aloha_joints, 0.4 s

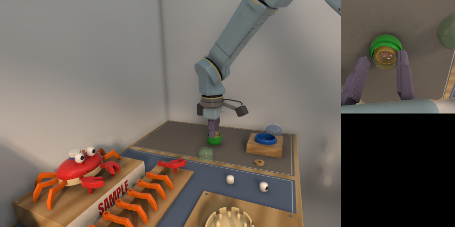R joints 20 35 -7 100 -8 53 -43, 534 -213 41, 0 0 -100, 0 100 0, 42. Torso joints 396. Camera 347 394 303, 45 -84 -29, -89 -46 -6
[0.342, 0.618, -0.116, 1.748, -0.146, 0.916, -0.746, 0.58, 0.396]

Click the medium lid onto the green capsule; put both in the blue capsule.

[0.334, 0.597, -0.119, 1.742, -0.158, 0.948, -0.747, 0.58, 0.396]
